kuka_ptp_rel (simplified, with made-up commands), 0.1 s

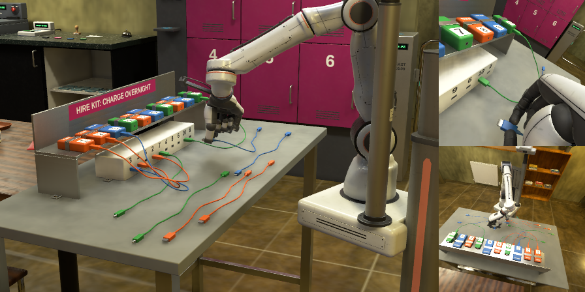R joints -42 4 116 -65 76 103, 516 215 877, 16 9 -98, 54 -84 1, 1, tips 25 50 154, 26 82 157, 9 62 96, -14 57 86, -30 57 78. Torso joints 360. Base. Camera -864 1466 1401, 70 -66 -28, -68 -73 0

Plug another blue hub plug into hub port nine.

PTP_REL {A1 0.16, A2 -0.13, A3 -3.52, A4 -0.28, A5 4.29, A6 -3.92}
GRIP(0.0)
SET_middle({middle_x 0.0, middle_y 0.0, middle_z -1.0})
SET_ring({ring_x 0.1, ring_y 0.1, ring_z -1.1})
